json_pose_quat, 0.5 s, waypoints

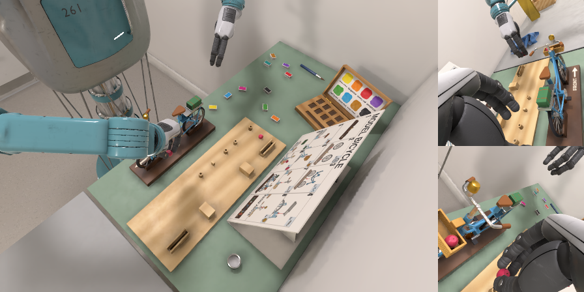R 486 -87 173, 0 -1 -100, -25 97 -1, 9, tips 15 35 124, 23 58 125, 6 60 125. L 371 219 232, -4 -23 -97, -62 77 -15, 46, tips 15 -17 124, 24 -77 125, 7 -77 126. Base. Camera 797 -277 735, -34 43 -84, 74 67 5
{"right": {"position": [0.486, -0.087, 0.173], "rotation": [0.001, 0.125, -0.992, 0.005], "gripper": 0.009, "thumb": [0.015, 0.035, 0.124], "index": [0.023, 0.058, 0.125], "middle": [0.006, 0.060, 0.125]}, "left": {"position": [0.371, 0.219, 0.232], "rotation": [0.057, 0.323, -0.939, 0.101], "gripper": 0.046, "thumb": [0.015, -0.017, 0.124], "index": [0.024, -0.077, 0.125], "middle": [0.007, -0.077, 0.126]}, "base": [0.000, 0.000, 0.000]}

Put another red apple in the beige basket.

{"right": {"position": [0.438, -0.092, 0.212], "rotation": [0.004, 0.303, -0.953, 0.010], "gripper": 0.000, "thumb": [0.014, 0.039, 0.123], "index": [0.024, 0.056, 0.124], "middle": [0.006, 0.057, 0.124]}, "left": {"thumb": [0.015, -0.016, 0.124], "index": [0.024, -0.078, 0.125]}}
